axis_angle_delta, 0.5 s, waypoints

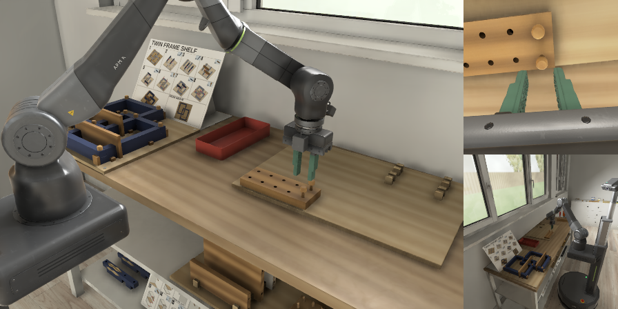R 531 -367 106, 0 1 -100, 1 -100 -1, 30. Base. Camera -284 -813 609, 69 58 -44, 64 -77 0

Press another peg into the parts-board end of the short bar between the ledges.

position: 0.0 -0.1 -0.2; rotation: -0.97 -0.08 -0.24 0.3
base: 0.0 0.0 0.0
